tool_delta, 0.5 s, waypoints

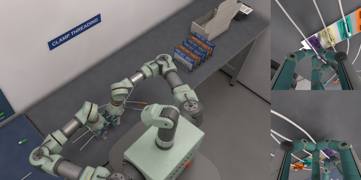R -113 1347 772, -22 95 -21, -32 -28 -90, 2, tips 0 -8 132, 8 4 133, -8 4 133. L -164 1325 715, 13 98 15, -69 -2 72, 9, tips 0 14 147, 9 -7 145, -10 -8 146. Base. Camera 1368, 1 81 59, 100 -2 0

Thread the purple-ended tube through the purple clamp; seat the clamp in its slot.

R502496511502501500499t500501499i499500500m502499499 L500501507503508500491t500495498i499503499m500504499 B500500500
